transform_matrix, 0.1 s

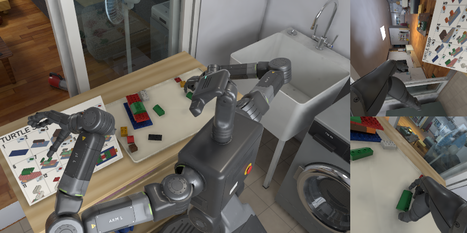R 412 -457 28, 0 0 -100, 99 -11 0, 51, tips 15 2 124, 15 92 125, 6 44 74, -10 40 66, -21 39 59. L 424 370 413, 37 69 -62, -92 36 -15, 96, tips 15 12 123, 21 -106 124, 4 -106 125, -13 -107 122, -28 -104 102. Base. Camera -268 670 1201, 40 -57 -72, -80 -60 4
right matrix: 0.106 0.994 0.000 0.412 0.994 -0.106 -0.003 -0.457 -0.003 0.001 -1.000 0.028; gripper: 0.051; thumb: 0.015 0.002 0.124; index: 0.015 0.092 0.125; middle: 0.006 0.044 0.074; ring: -0.010 0.040 0.066; little: -0.021 0.039 0.059
left matrix: -0.119 -0.922 0.368 0.424 -0.631 0.356 0.689 0.370 -0.767 -0.150 -0.624 0.413; gripper: 0.096; thumb: 0.015 0.012 0.123; index: 0.021 -0.106 0.124; middle: 0.004 -0.106 0.125; ring: -0.013 -0.107 0.122; little: -0.028 -0.104 0.102
base: 0.000 0.000 0.000

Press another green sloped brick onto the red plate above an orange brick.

right matrix: 0.106 0.994 0.001 0.412 0.994 -0.106 -0.004 -0.458 -0.004 0.002 -1.000 0.027; thumb: 0.015 0.001 0.124; middle: 0.006 0.044 0.073
left matrix: -0.117 -0.922 0.370 0.424 -0.633 0.356 0.688 0.370 -0.766 -0.154 -0.625 0.413
